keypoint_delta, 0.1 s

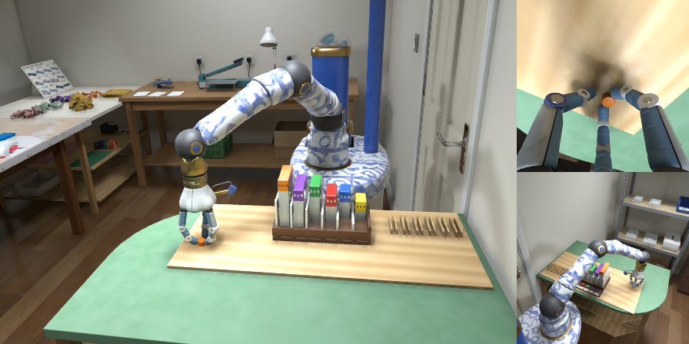R -175 570 968, 1 100 0, -18 0 -98, 25, tips 0 -20 147, 18 11 147, -17 11 147. Base. Camera 596, -2 38 92, 100 5 0

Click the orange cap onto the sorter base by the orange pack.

R501484500500501495502501504t500500500i498499499m502498499 B500500500
